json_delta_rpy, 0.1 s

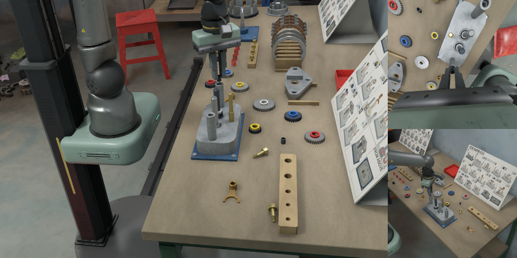R 389 -71 143, 0 0 -100, -87 -50 0, 11. Camera 550 -1071 638, -20 81 -55, 98 18 -9

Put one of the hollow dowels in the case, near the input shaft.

{"arm": {"position": {"x": 0.0, "y": 0.0, "z": -3.5}, "rotation": {"roll": -0.2, "pitch": 0.2, "yaw": 0.0}, "grip": 0.00}}
